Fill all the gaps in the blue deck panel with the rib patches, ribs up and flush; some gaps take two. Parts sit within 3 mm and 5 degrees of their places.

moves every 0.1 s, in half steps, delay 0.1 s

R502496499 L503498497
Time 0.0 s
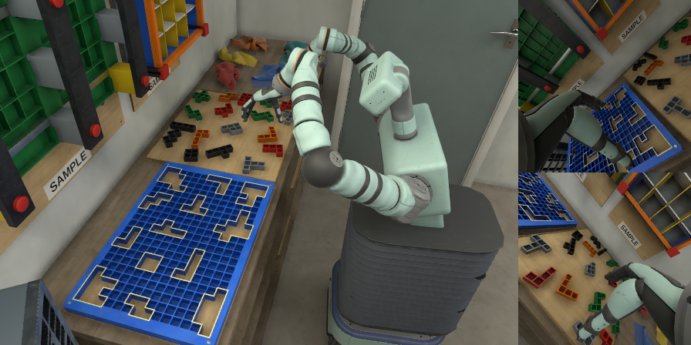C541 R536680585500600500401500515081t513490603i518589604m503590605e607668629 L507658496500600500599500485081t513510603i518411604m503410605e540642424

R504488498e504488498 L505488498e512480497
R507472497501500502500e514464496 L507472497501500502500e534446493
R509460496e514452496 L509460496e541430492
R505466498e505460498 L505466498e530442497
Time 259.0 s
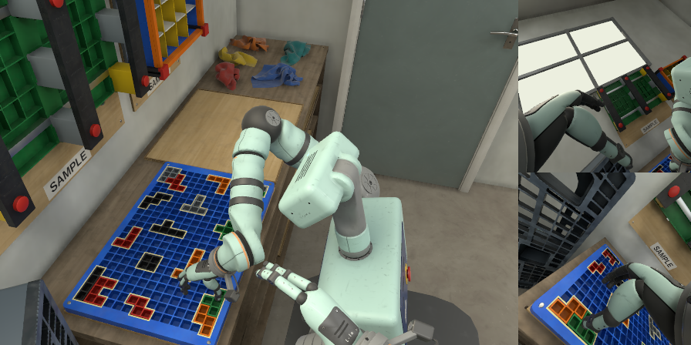C541 R472701382500600501403500525062t513502604i518576605m504577605e506629444 L513618328450558565559577476081t513510603i518411604m503410605e531672256

hold
hold
hold
hold
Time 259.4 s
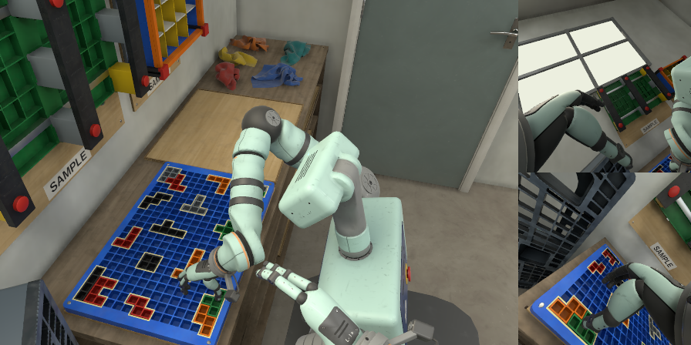C541 R472701382500600501403500525062t513502604i518576605m504577605e506629444 L513618328450558565559577476081t513510603i518411604m503410605e531672256

done
